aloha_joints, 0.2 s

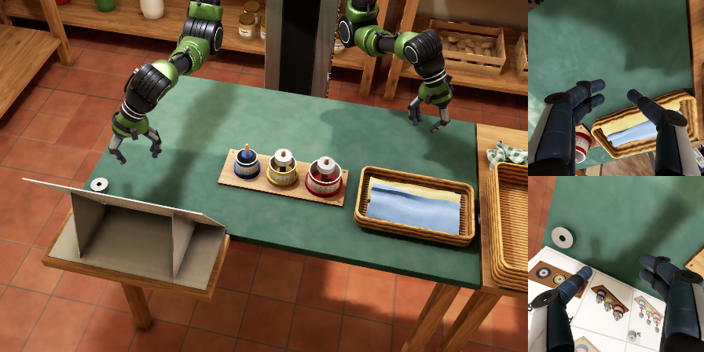R joints 3 27 85 -30 -85 -133, 657 -307 130, -1 0 -100, -58 81 1, 67, tips 0 -43 145, 12 42 147, -12 41 147. L joints 35 -11 132 -16 -84 -158, 347 440 127, 0 0 -100, 50 86 0, 31, tips 0 25 145, 12 -23 146, -12 -23 147. Torso joints 690. Base. Camera 1524 223 1187, -63 -13 -76, -22 97 1
[0.602, -0.194, 2.308, -0.278, -1.464, -2.764, 0.24, 0.000, 0.025, 0.145, 0.012, -0.023, 0.146, -0.012, -0.023, 0.147, 0.055, 0.470, 1.476, -0.523, -1.480, -2.328, 0.53, 0.000, -0.043, 0.145, 0.012, 0.042, 0.147, -0.012, 0.041, 0.147, 0.690, 0.000, 0.000, 0.000]

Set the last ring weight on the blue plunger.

[0.602, -0.194, 2.308, -0.278, -1.464, -2.764, 0.25, 0.000, 0.025, 0.145, 0.012, -0.024, 0.147, -0.012, -0.024, 0.146, 0.135, 0.527, 1.334, -0.530, -1.403, -2.283, 0.53, 0.000, -0.043, 0.145, 0.012, 0.042, 0.147, -0.012, 0.041, 0.147, 0.690, 0.000, 0.000, 0.000]
